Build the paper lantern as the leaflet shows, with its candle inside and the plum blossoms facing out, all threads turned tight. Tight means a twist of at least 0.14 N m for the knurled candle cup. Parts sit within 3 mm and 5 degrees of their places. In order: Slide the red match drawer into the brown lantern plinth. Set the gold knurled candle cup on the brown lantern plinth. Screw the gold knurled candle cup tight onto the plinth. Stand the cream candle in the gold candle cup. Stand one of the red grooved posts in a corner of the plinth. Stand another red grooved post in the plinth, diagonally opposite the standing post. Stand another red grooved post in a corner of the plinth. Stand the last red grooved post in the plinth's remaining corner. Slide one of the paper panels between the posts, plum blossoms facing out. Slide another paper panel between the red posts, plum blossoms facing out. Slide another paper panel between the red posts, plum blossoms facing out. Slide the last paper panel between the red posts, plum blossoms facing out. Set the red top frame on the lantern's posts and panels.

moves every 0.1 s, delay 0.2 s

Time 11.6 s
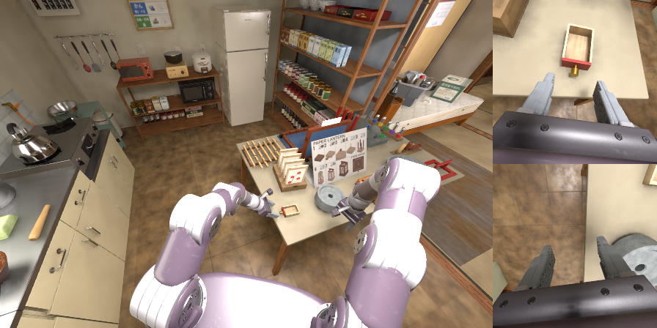C546 R607697344500600500450500587065e588580311 L540721376569570516523500403060e484624328

L506506501
hold
L500498500
hold
hold
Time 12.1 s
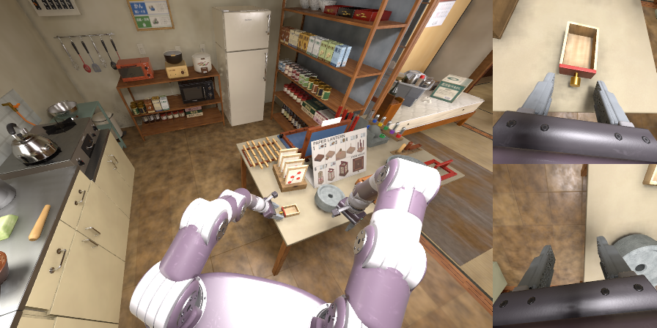C546 R607697344500600500450500587065e587580311 L546727378569570517523500403060e487632328

L503502500
L506505500500500500460
L504505500500500500460
L501501499500500500460
L499499499500500500480
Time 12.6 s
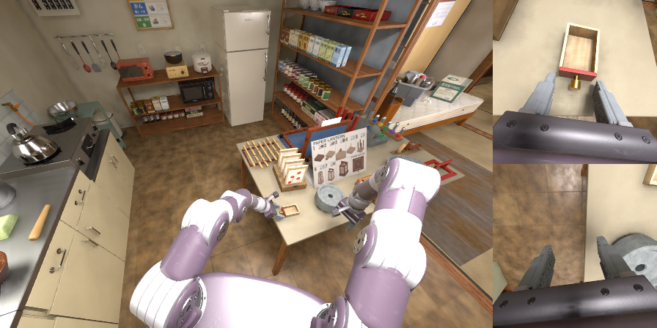C546 R607697344500600500450500587065e588580311 L548728378569570517523500403043e488634328

L499498499
hold
hold
hold
R499499498 L499497499
